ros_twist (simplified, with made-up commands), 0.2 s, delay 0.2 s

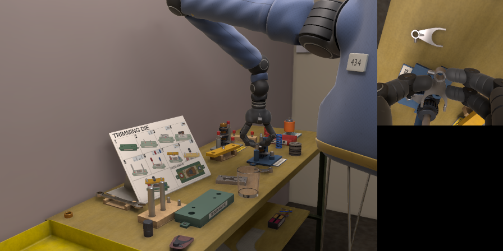R -63 -793 103, -4 -12 -99, 85 -52 3, 18, tips 0 -22 159, 15 17 160, -15 19 160. Base. Camera 872 623 573, -39 -90 -22, -92 40 -3

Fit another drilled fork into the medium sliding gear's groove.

twist: {linear: {x: -0.032, y: -0.070, z: -0.057}, angular: {x: 0.19, y: -0.07, z: -0.25}}
gripper: {position: 0.003}
thumb: {thumb_x: 0.000, thumb_y: 0.000, thumb_z: 0.000}
index: {index_x: 0.000, index_y: 0.000, index_z: 0.000}
middle: {middle_x: 0.000, middle_y: 0.000, middle_z: 0.000}
cmd_vel: {linear: {x: 0.000, y: 0.000}, angular: {z: 0.00}}
